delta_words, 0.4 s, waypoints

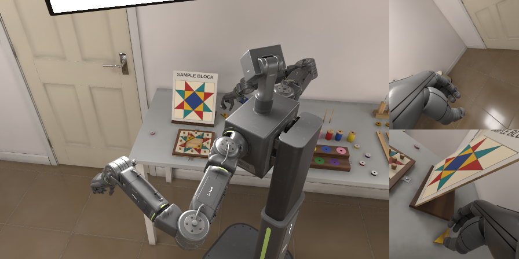R 172 1122 1495, 0 100 -1, -85 0 52, 17, tips 13 25 105, 20 54 105, 5 54 105, -8 34 55, -18 33 50. L -324 952 775, 0 100 0, 89 1 -45, 17, tips 13 -25 104, 20 -54 105, 5 -54 105, -8 -33 56, -18 -33 50. Base. Camera 1200, -1 65 76, 100 1 0

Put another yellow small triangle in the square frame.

R left 7 down 22 away 27 cw 6 close 1t500500500i500500500r500500500l500500500 L right 0t500501500i500499500m500500500r500500500l500500500 B500500500
